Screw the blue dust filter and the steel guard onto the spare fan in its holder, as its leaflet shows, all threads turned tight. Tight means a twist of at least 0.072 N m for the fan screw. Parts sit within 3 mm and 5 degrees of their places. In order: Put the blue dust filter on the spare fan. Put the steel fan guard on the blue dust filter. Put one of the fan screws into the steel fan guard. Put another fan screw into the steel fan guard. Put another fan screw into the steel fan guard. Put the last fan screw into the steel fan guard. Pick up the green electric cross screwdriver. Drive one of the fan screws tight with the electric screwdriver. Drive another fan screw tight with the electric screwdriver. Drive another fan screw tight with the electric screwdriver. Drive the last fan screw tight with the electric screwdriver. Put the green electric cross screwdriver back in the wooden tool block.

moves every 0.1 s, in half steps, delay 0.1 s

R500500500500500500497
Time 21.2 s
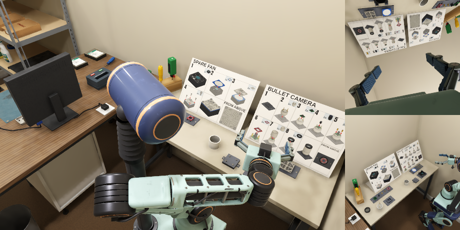C541 R577663405536529589407498538138e465629331

R503506504497496496500
R507514511492488487491
R514524520487478478500
R517534528482470469491
R520540533478466463500
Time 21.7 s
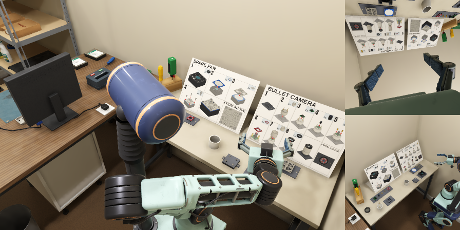C541 R579667409528532590404513526126e472625327

R520542533479466461491
R520542533477466461500
R520542535476466463491
R522540535476466463500
R522542533477464461492
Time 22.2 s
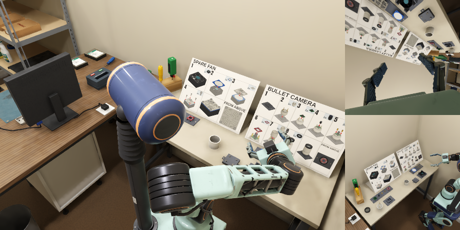C541 R584678418511544589414548487106e497616327

R520542533479466461500
R520542533479466461492
R520542533477466461500
R522542533477466461491
R522542533477466461500
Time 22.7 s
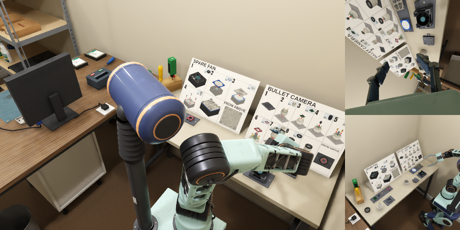C541 R590690427501560580447568449090e515609340

R522542533476466463493
R522542533477466461500
R522542533479466461500
R520542531479466461500
R522542533477464461500
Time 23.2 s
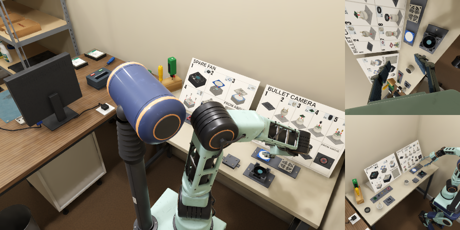C541 R596702436501576565495565425079e523605362

R522540533477466461500
R522542533477466461500
R522540533478466463500
R524540533479466461500e496512564
R522542533477464461500e495512558
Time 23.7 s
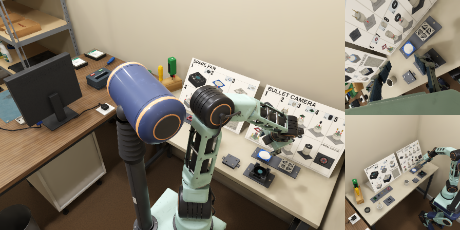C541 R602713446511586550543541420079e524607382

R520538533479466461500e496512550
R522538531478468463500e496514546
R520538531480468463500e499516542
R515536522485476472500e502512532
R507534511492488485500e507510523
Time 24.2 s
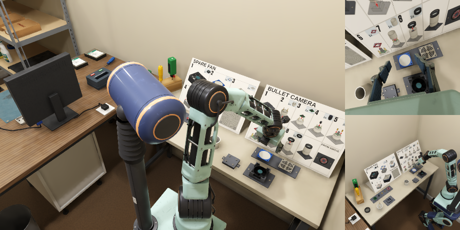C541 R608724454528588538576504435079e523611397

R504522502
hold
R498500500
hold
hold
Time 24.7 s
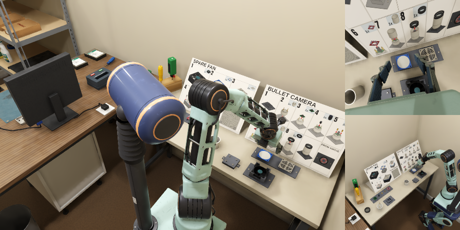C541 R608728455531588537578500437079e524612400

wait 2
R501520504500498500496
R503542508500498500493
R503556510498498500500
R501556510
R501542506
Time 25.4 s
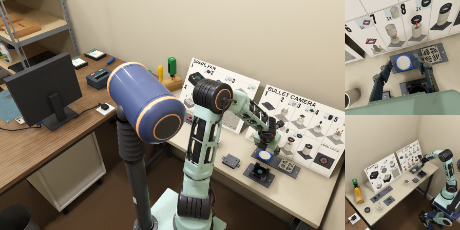C541 R608736457530588537579499438072e528615404

R502524500
R500510498
hold
hold
R498500502500500500482
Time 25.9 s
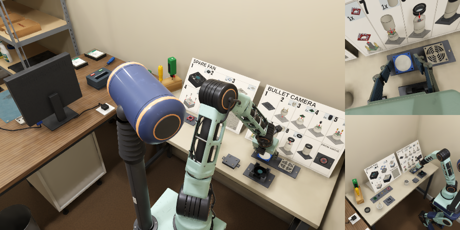C541 R609743457530588537579499438072e532617407

hold
hold
hold
hold
hold
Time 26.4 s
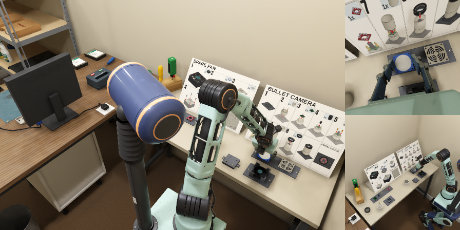C541 R609743457530588537579499438059e532617407

hold
hold
R500480500
R499460496
R491450477
R479456457
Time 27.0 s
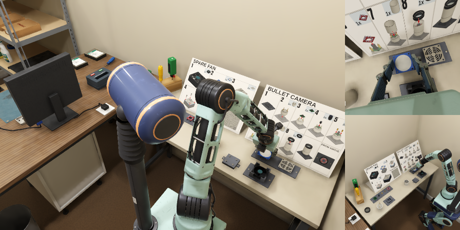C541 R608737456530588537579499438059e530615405

R466470433
R458490416
R457500410502502500500
R462504419
R475514446
